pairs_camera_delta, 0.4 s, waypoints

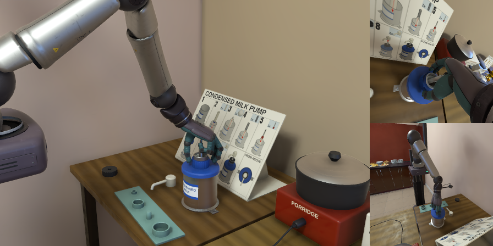R 51 108 1192, 0 95 32, 100 -3 9, 61, tips 15 9 125, 24 85 126, 6 85 126, -10 40 66, -21 39 60. Base. Camera 644, 0 -95 -33

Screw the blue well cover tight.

position x=-1 y=+1 z=+0 rotation rx=+0.8 ry=-0.7 rz=-0.1 grip=-27 thumb thumb_x=+1 thumb_y=+13 thumb_z=-1 index index_x=+0 index_y=-10 index_z=-1 middle middle_x=+0 middle_y=-10 middle_z=-2 ring ring_x=+0 ring_y=+0 ring_z=-2 little little_x=+0 little_y=+1 little_z=-1 | base forward=+0 left=+0 turn_left=+0.0
